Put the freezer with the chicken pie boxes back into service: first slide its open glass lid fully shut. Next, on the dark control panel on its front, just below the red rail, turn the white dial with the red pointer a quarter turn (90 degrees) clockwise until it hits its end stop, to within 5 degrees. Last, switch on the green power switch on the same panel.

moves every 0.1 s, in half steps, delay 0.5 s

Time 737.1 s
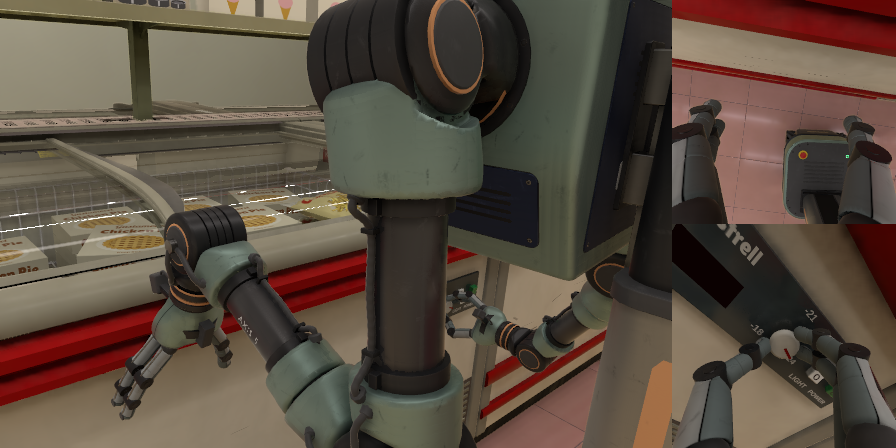C517 R573642536436499577552426543023t500478645i512518646m488520646e620576447 L451607400475594524569500572126t500575645i512426647m488426647e517582334

R520500480t500499500i500501500m500501500
R534498474497502501500t500497500i500503500m500504500
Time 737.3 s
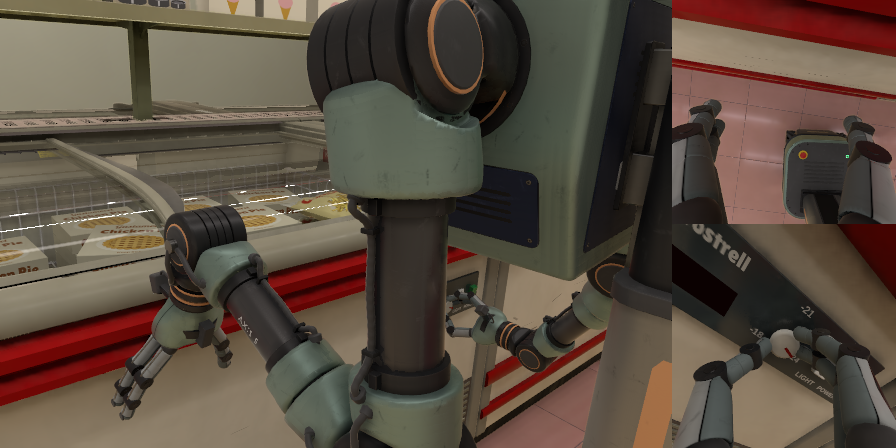C517 R573642535436499577558434548022t500479644i512518646m488520646e620576447 L451607400475594524569500572126t500575645i512426647m488426647e517582334

R546490492495504504500t500493500i500507500m500508500
R558482517491506506500t500485501i500516501m500515501
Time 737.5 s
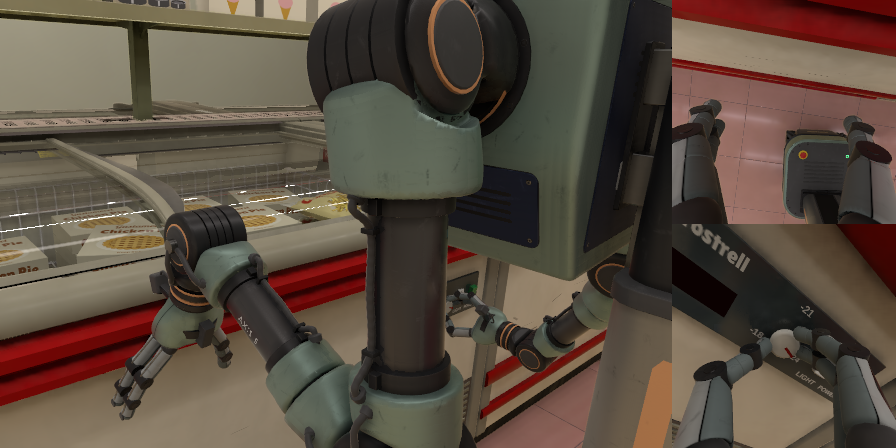C517 R573642535436499577558434548022t500479644i512518646m488519646e620576447 L451607400475594524569500572126t500575645i512426647m488426647e517582334

R566476541489508505500t500485501i500517501m500515501
R570476554488510507500i500513500m500512500
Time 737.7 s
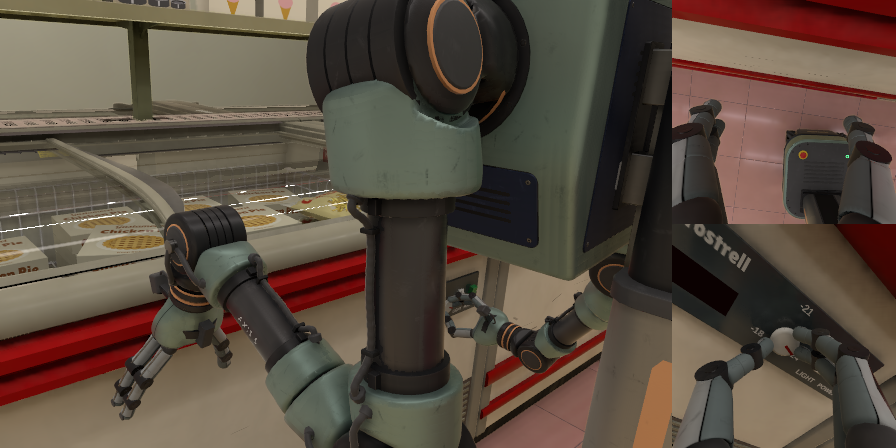C517 R574642534436500577558434548020t500481644i512517646m488518646e621576446 L451607400476594524569500572126t500575645i512426647m488426647e517582334

R568476557488510507500
R570476558488510507500
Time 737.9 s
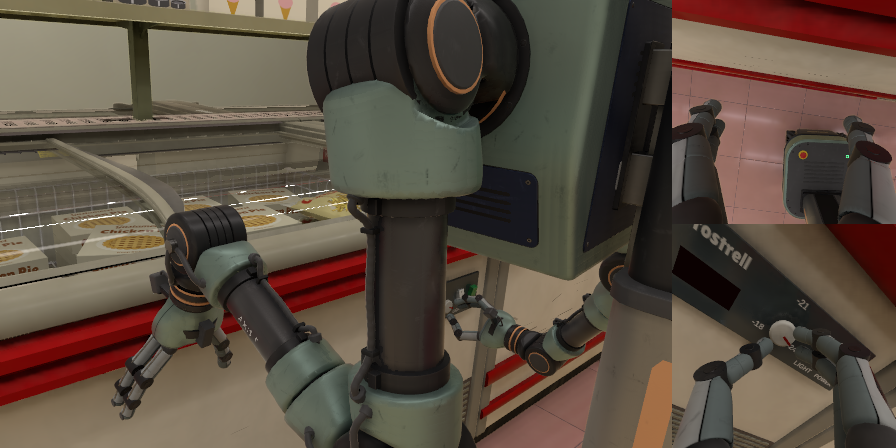C517 R578642532437501577559435548024t500479644i512519646m488520646e624575444 L451607400475594524569500572126t500575645i512426647m488426647e517582334

R565476555489510505500t500499500
R555480551489510505500
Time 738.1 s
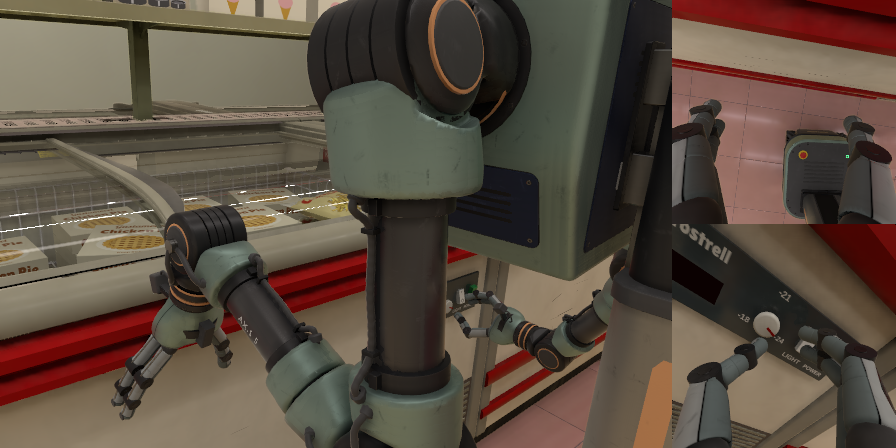C517 R585640535438502579561438549040t500470645i512527647m488528647e627574444 L451607400475594524569500572126t500575645i512426647m488426647e517582334

R532486545492508504500
R507490540496506502500
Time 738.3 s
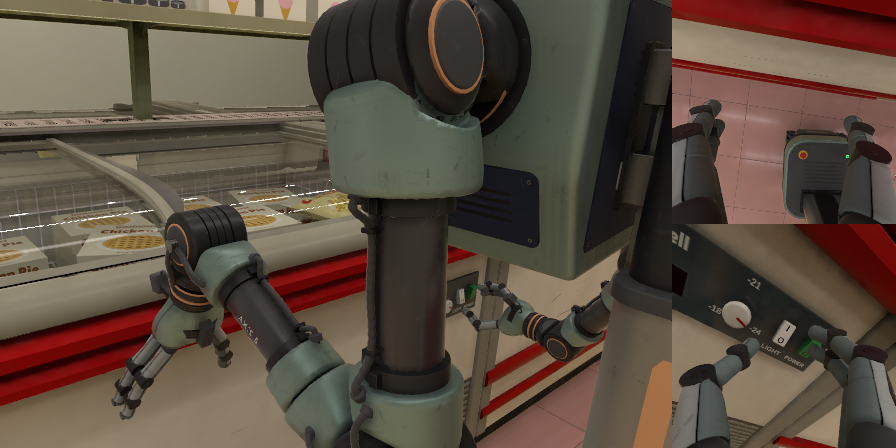C517 R592638541441504581564442550054t500464645i512535647m488535647e631571447 L451607400475594524569500572126t500575645i512426647m488426647e517582334

R493494529
R491496518
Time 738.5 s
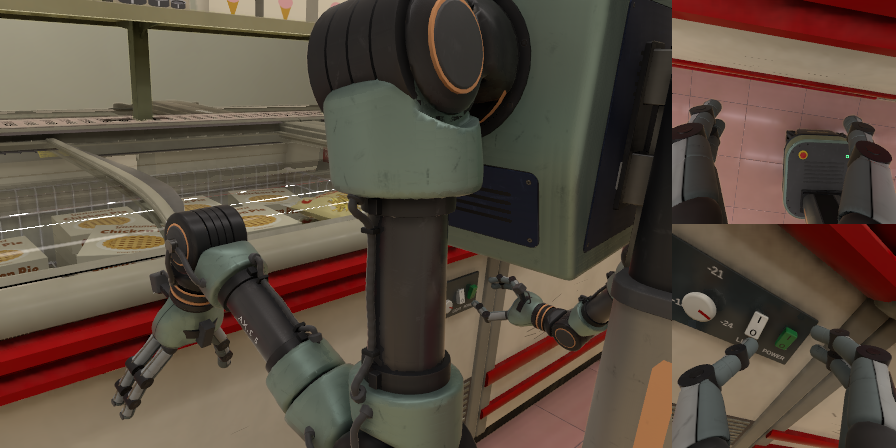C517 R599636547444506582567445550057t500463645i512536646m488537646e634569450 L451607400475594524569500572126t500575645i512426647m488426647e517582334

R490498512500500500500
R487496513
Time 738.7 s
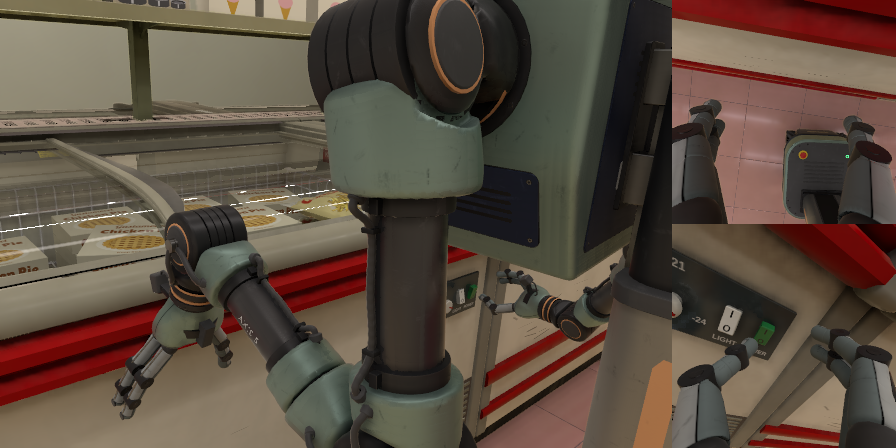C517 R605634552446508584570448550057t500463645i512537646m488537646e635567453 L451607400475594524569500572126t500575645i512426647m488426647e517582334

R488498511
R485496516
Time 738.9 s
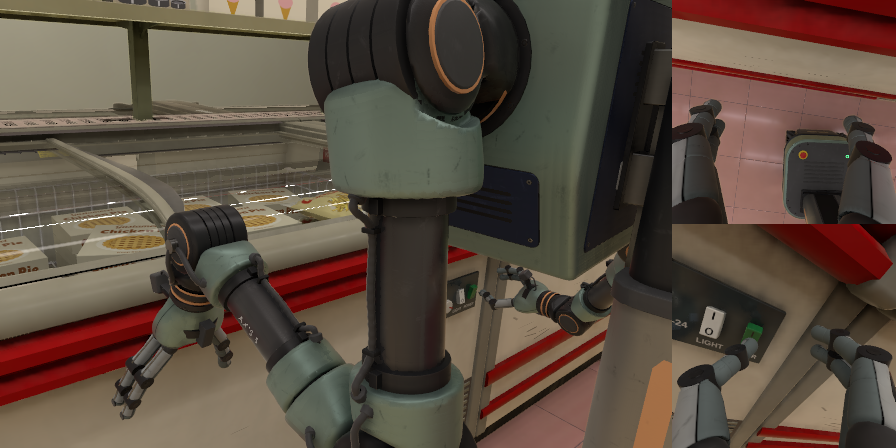C517 R605633556448509585571450549057t500462645i512537646m488537646e634566456 L451607400475594524569500572126t500575645i512426647m488426647e517582334

Rt500499501
hold
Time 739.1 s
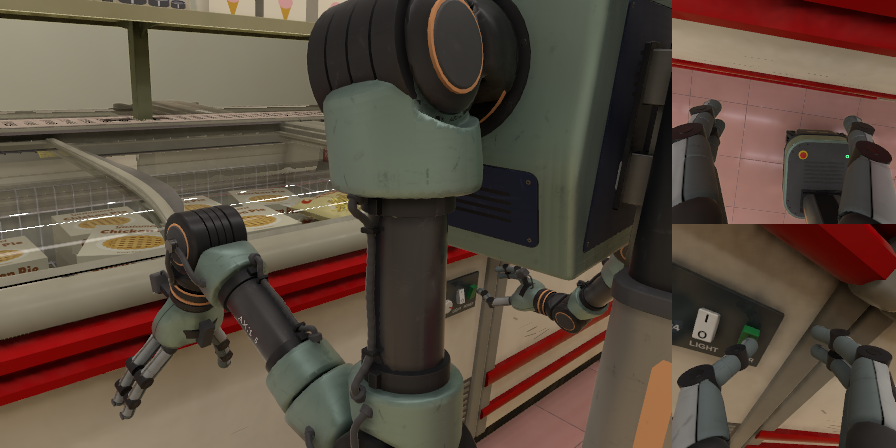C517 R604633558448509585571449549057t500462645i512537646m488537646e633567457 L451607400475594524569500572126t500575645i512426647m488426647e517582334

Rt500498501
Rt500497501
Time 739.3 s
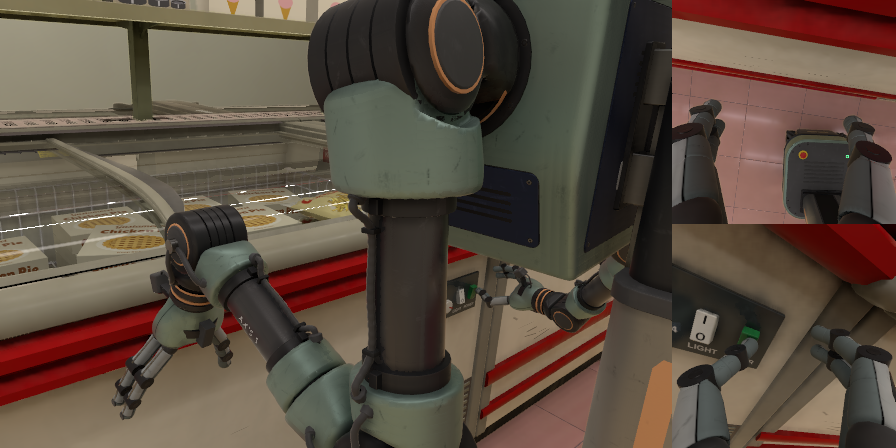C517 R603633558448509585571450550057t500463645i512537646m488537646e632567458 L451607400475594524570500572126t500575645i512426647m488426647e517582334

R494496506t500493501i500504500m500504500
R507496490t500482501i500513500m500512500
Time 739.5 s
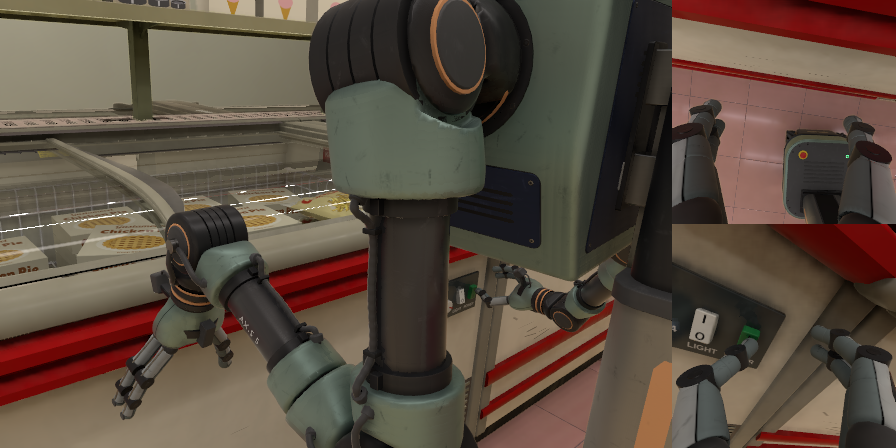C517 R603633559447510584571450550056t500463645i512537646m488537646e631567458 L451607400475594524570500572126t500575645i512426647m488426647e517582334

R524496468t500470499i500520500m500520500
R544496440t500470498i500525500m500524500
R557492420t500474499i500523501m500522501
